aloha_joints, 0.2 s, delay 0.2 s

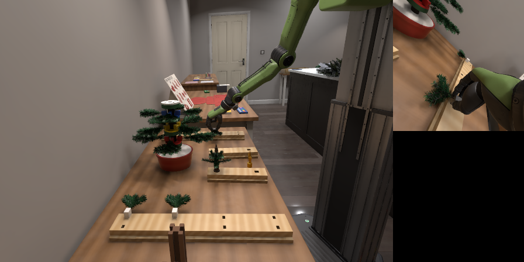R joints -5 25 58 -20 26, 385 -440 783, -2 -17 -99, 94 -33 4, 9, tips 15 35 124, 25 57 126, 7 59 125, -10 40 60. Torso joints 916. Base. Camera 741 652 1170, -21 -92 -32, -97 24 -5
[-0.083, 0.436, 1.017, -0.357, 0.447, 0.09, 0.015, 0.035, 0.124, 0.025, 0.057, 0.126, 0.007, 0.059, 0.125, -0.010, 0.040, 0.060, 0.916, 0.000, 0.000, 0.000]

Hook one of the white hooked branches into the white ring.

[-0.126, 0.485, 1.183, -0.511, 0.528, 0.00, 0.017, 0.055, 0.117, 0.022, 0.047, 0.122, 0.006, 0.050, 0.121, -0.010, 0.041, 0.058, 0.916, 0.000, 0.000, 0.000]
